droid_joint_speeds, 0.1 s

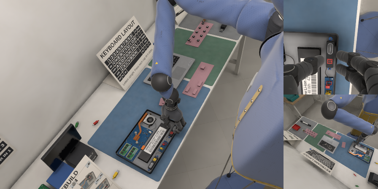R joints 88 29 -122 130 -64 -22 20, 472 -103 63, 1 1 -100, -97 23 0, 23, tips 0 -24 178, 15 21 177, -15 21 178. Torso joints 813. Base. Camera 207 581 1239, 33 -55 -77, -92 -35 -14

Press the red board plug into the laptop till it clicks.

[-0.08, 0.01, 0.14, -0.06, -0.01, 0.01, 1.00, 0.69, 0.000, -0.005, -0.051, 0.000, 0.000, 0.000, 0.000, 0.000, 0.000, 0.000, 0.000, 0.000, 0.00]
